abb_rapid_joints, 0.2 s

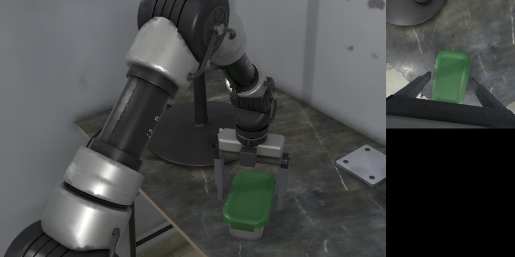R joints -16 42 9 98 -8 39 -10, 497 205 59, 0 2 -100, 62 -78 -1, 122. Torso joints 156. Camera -75 -469 838, 45 70 -55, 82 -57 -6
MoveAbsJ [-16.3,42.5,8.7,98.5,-7.9,39.4,-9.8], vmax, fine, tool0;
g_MoveTo 122.1;
Set_torso [155.7];

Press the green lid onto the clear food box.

MoveAbsJ [-16.0,40.6,9.1,98.5,-7.6,41.3,-10.0], vmax, fine, tool0;
